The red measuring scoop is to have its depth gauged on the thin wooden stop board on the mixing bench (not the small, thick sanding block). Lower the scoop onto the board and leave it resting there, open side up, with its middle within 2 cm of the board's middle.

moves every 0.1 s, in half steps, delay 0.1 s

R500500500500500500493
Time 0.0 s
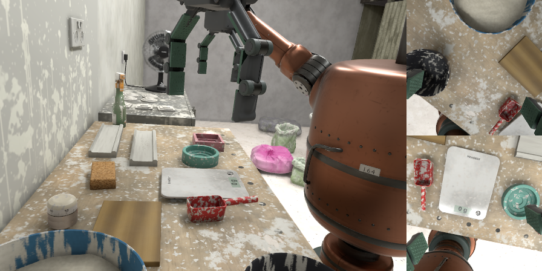C518 R514523459500600500444500583138e526474543 L503521346500600500444500583138e591470355

R501502492500502500500
R502508479500504500486
R505520459500506500500
R506532435500510500489
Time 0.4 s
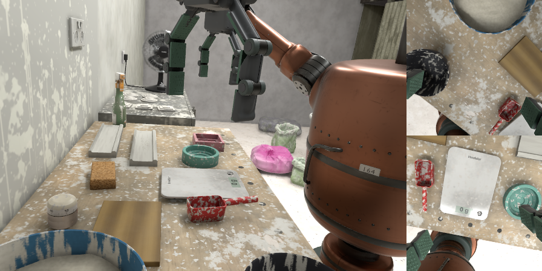C518 R514525456500600500445500584124e525473541 L503521346500600500444500583138e591471355

R507548418500512500500
R508562405500514500488e473476416
R509574404500514500500
R509582404499514502489
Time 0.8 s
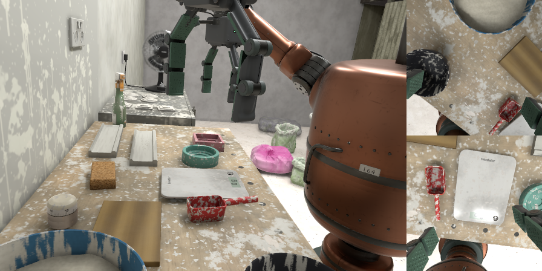C518 R515533442500600501451500587109e521470531 L503521346500600500444500583138e591471355

R508590410497514501500
R508596416497514501489e470506413 L502498501
R508602425497514501500e473512416
R507608433497514501489e474518419
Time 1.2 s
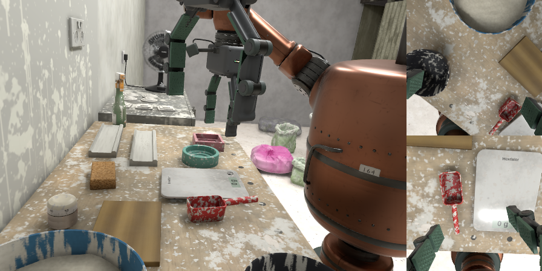C518 R516549426500600501459499591095e515469513 L503521346500600500444500583138e591471355

R505614443497514501500e474526424
R503616451498514499500e474532430
R502610464497514501500
R502598475497516501500
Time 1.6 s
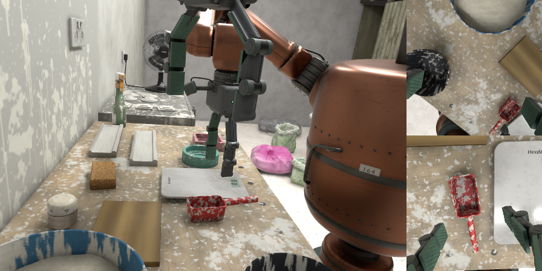C518 R517572415500600501468499595087e510474495 L503520346500600500444500583138e591470355

R503576484497514501500
R502556490498510499500
R502534496
hold
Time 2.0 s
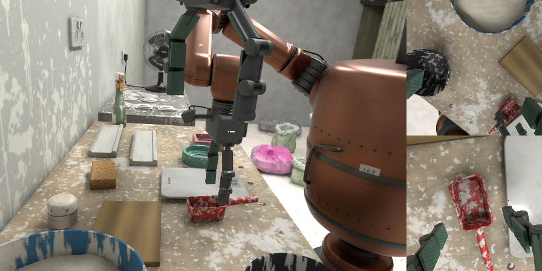C518 R517583413500600501474499597087e508479491 L503521346500600500444500583138e591470355

hold
hold
R500502500
R500510500
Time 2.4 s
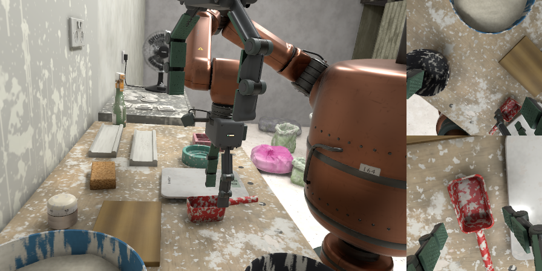C518 R517584413500600500475500597087e507480490 L503520346500600500444500583138e591470355

R500522500500500500488
R502536501e497508488
R502544501
R503542499
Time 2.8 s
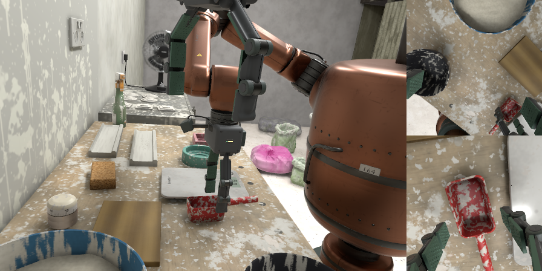C518 R517589413500600500475500597078e506481489 L503521346500600500444500583138e591470355

R500532500499502502460
R500520500499502502460
R500510500500500500460
R502502501500500500460
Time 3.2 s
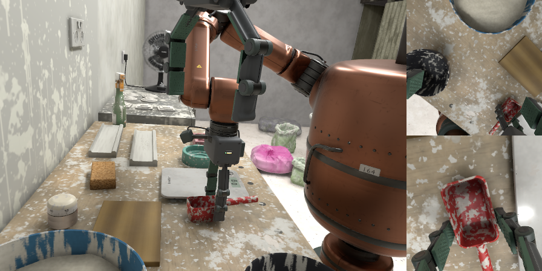C518 R517594413500600500475500597060e506483487 L503520346500600500444500583138e591470355

R500500500500500500460
R502500501500500500490
R500500500500500500490
R500500500500500500490
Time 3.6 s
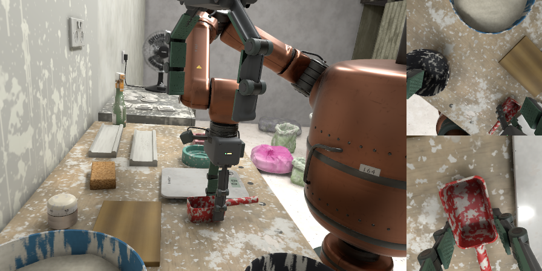C518 R517594413500600500475500597053e506483487 L503520346500600500444500583138e591470355

hold
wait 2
R500492500
R500484500
R494472498500508500500
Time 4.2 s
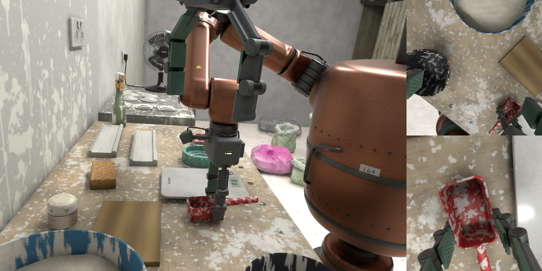C518 R517594413500600500475500597053e506484487 L503521346500600500444500583138e591470355

R489464495500518500500
R473458491500530500500
R460456487500540500500
R442458482500544500500e507486499
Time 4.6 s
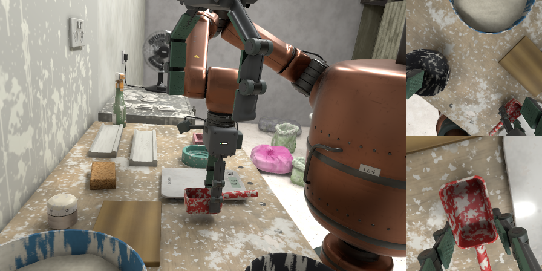C518 R514588412500600500487500599053e506481488 L503520346500600500444500583138e591470355

R433462478500546500500
R425472477499546502500
R423478476499548502500
R421486475499548502500
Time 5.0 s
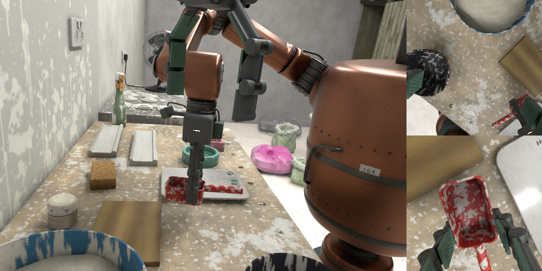C518 R502581408500600500516500599053e507480488 L503520346500600500444500583138e591470355

R421490475500548500500
R420494474499546502500e498512469
R420496474499546502500e500512465
R421500475499546502500
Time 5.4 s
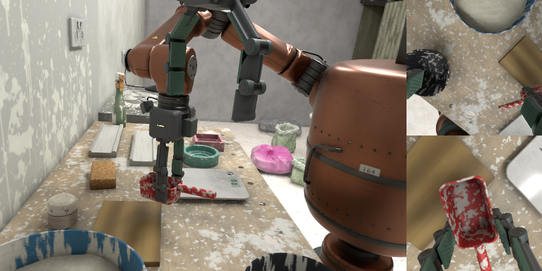C518 R488580404501600500544499590053e506482483 L503520346500600500444500583138e591470355

R425504477499548502500
R431508477499548502500
R439510480499546502500
R451514483499546502500
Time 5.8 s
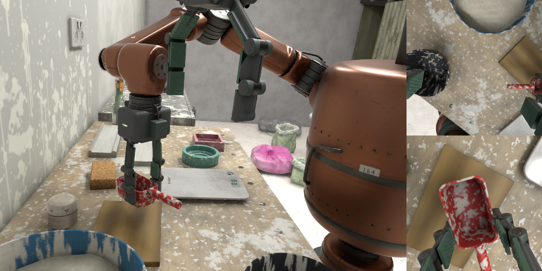C518 R475581399501600500568499573053e506487477 L503520346500600500444500583138e591470355

R460514487499542502500
R473514491499534502500
R485512496499524502500
R494508498
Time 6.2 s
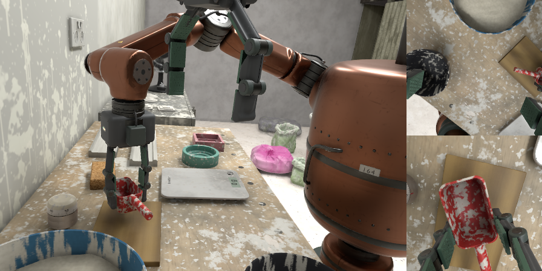C518 R468584397500600500585500553053e505492471 L503520346500600500444500583138e591470355

hold
R500500500500502500500
hold
hold
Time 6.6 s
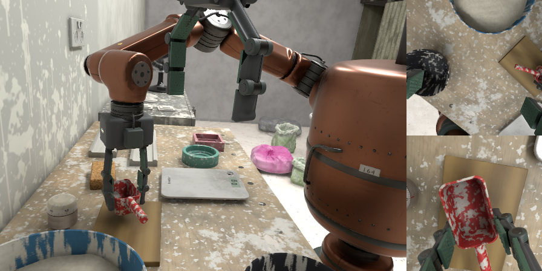C518 R467584397500600500586500551053e505492471 L503520346500600500444500583138e591471355

R502510501
R502522501
R502530501
R500530500
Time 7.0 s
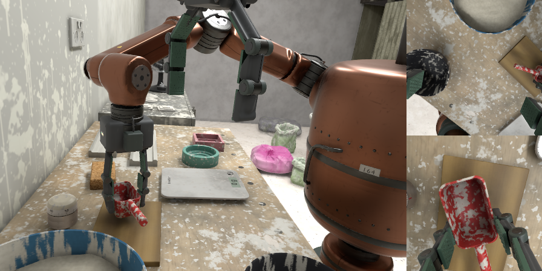C518 R467587397500600500586500551053e505493471 L503520346500600500444500583138e591471355

R500524500
R501518498
hold
hold
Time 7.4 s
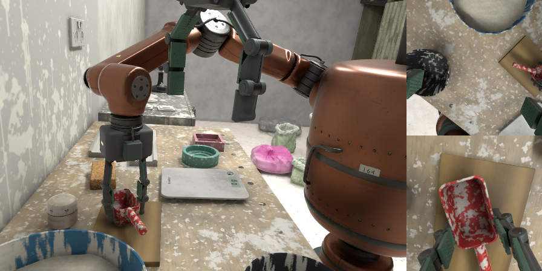C518 R467591397500600500586500551053e504495470 L503520346500600500444500583138e591471355

R502500501
hold
hold
R500500500500500500520
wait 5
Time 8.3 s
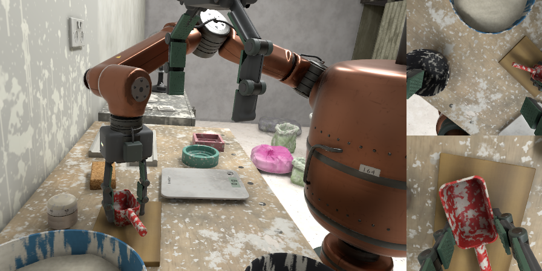C518 R467591397500600500586500551054e504496470 L503520346500600500444500583138e591471355

hold
R502500501
hold
hold
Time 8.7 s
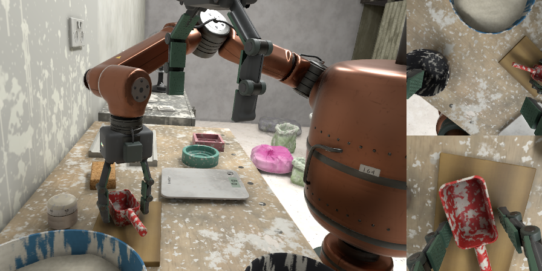C518 R467591397500600500586500551074e504496470 L503520346500600500444500583138e591471355

R500496500500500500540
R500484500500500500540
R500468500500500500540e506480501
R500444500500500500540e511466505
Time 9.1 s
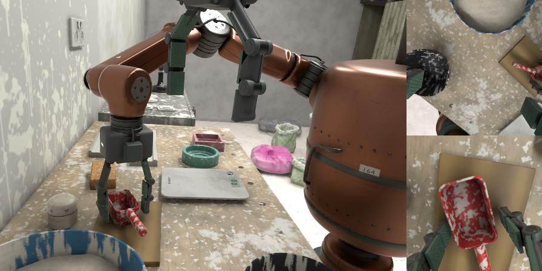C518 R467591397500600500586500551080e504495470 L503521346500600500444500583138e591471355

R502422501500500500540
R502412501500500500540
R502416501500500500533
R499432502
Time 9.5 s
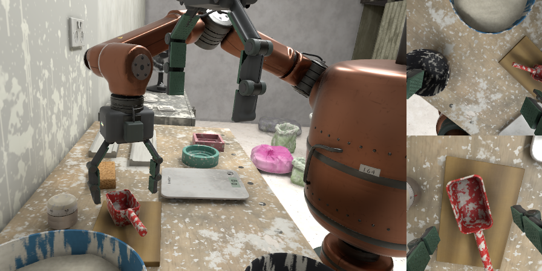C518 R467579397500600500586500551114e506489472 L503521346500600500444500583138e591471355

R500450500
R500474500
hold
hold
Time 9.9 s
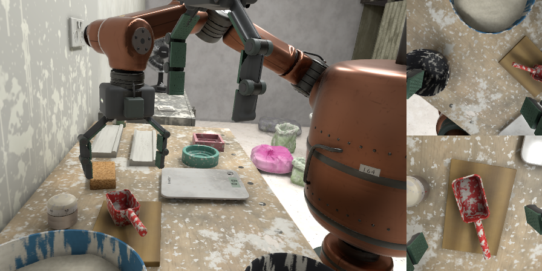C518 R467569397500600500586500551138e507485473 L503520346500600500444500583138e591471355

hold
hold
R502498501
hold
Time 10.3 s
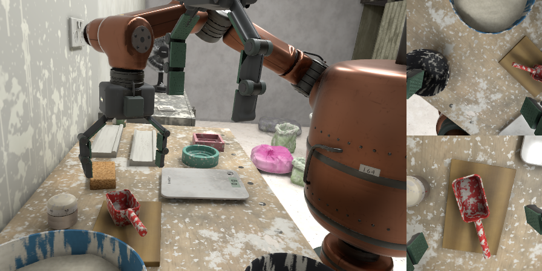C518 R467569397500600500586500551138e507485472 L503520346500600500444500583138e591470355

hold
hold
hold
hold
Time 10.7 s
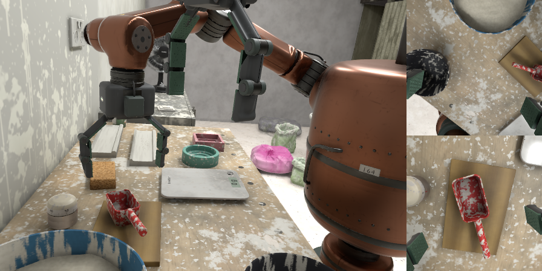C518 R467569397500600500586500551138e508485473 L503520346500600500444500583138e591470355

done
